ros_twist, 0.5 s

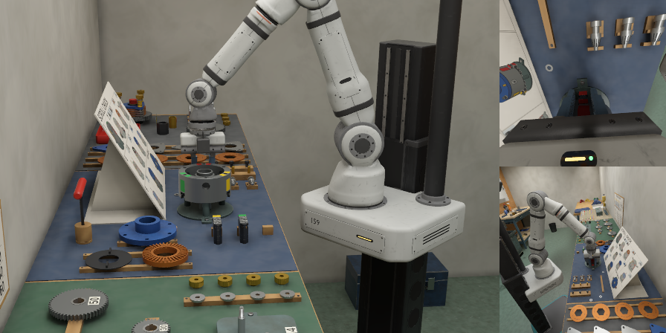R 358 -263 55, 5 8 -100, -78 62 1, 30. Base. Camera 1477 1013 611, -68 -67 -29, -71 71 1

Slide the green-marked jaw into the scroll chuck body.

twist: {linear: {x: 0.005, y: 0.023, z: 0.148}, angular: {x: 0.00, y: 0.00, z: 0.00}}
gripper: {position: 0.036}
cmd_vel: {linear: {x: 0.000, y: 0.000}, angular: {z: 0.000}}
